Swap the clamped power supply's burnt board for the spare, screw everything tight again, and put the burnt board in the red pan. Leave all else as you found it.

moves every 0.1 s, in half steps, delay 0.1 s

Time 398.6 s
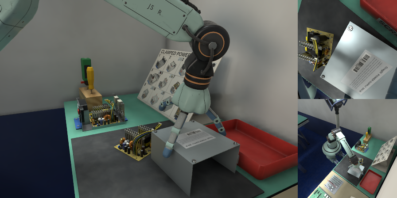C518 R524564368489597519552522417142t500391627i594554630m406555630e451470350

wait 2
Rt500506505i494497504m506496504
Rt500512510i488494509m511493509
Ri489494509m511493509
Rt500513510i490494508m510494508
Rt500512508i503502497m497502497
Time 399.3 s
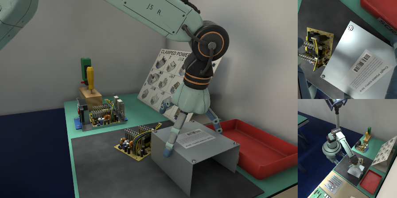C518 R524564368489597519552522417142t500401635i587550636m413550636e451469350

Rt500511507i504503496m496503496
Rt500510506
Rt500508504
Rt500507503
Rt500505501
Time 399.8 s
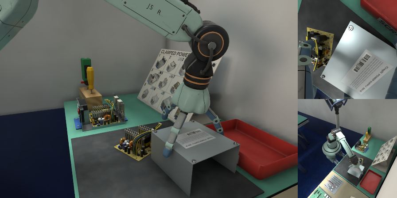C518 R524564368489597519552522417142t500416646i590552633m410552633e451469350

hold
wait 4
Rt500490496i497498502m503499502
Rt500491496i496498503m504498503
Rt500500501i491495507m510495507
Ri490494508m510494508
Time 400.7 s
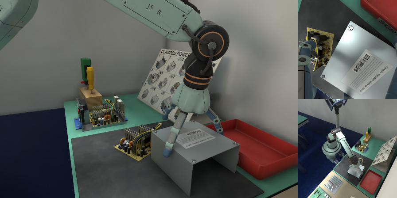C518 R524564368489597519552522417142t500415644i588551634m412551634e451469350

Rt500506503i501501499m498501499
Rt500504501
Rt500503500i502502497
Ri502502498m498502498
Rm498502498
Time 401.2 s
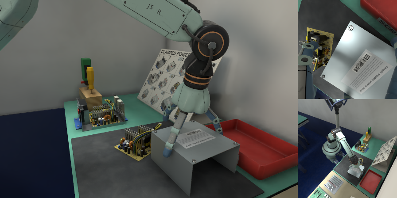C518 R524564368489597519552522417142t500421647i588550634m412550635e451469350

Rt500499500
hold
Rt500491496i499499501m501500500
Rt500492497i496498503m503498502
hold
Ri497498502
hold
Ri498499501m501499501
Rm502499501
Rt500501500i498499501
Ri498499502m502499502
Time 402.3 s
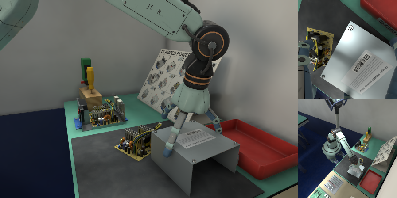C518 R524564368489597519552522417142t500414644i587550635m413550635e451469350

hold
hold
Rm502499501
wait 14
Rt500504502i493496504m505497504
Rt500515505i480489510m518490510
Rt500528507i465480514m534481514
Rt500530505i459478512m540478513
Rt500522502i460480511m540481512
Rt500512501i460484510m539484511
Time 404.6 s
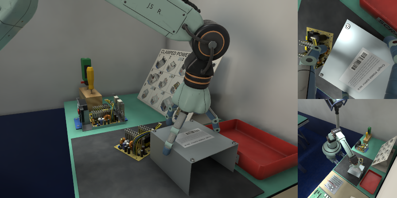C518 R524563368489598519552522417142t500443651i582538639m417539639e451469350

Ri460488510m540488511
hold
Rt500503500m540488510
Ri459489510
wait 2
R500494502
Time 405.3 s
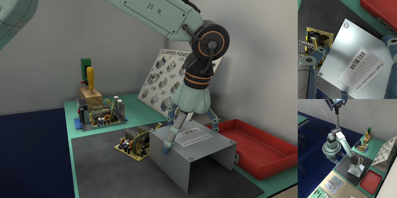C518 R524563368489598519552522417139t500448651i582536640m417537639e451469350

R500484502t500504500
R500472502i460490509m540490510
R500464500m541491510
R500452498
R500444498
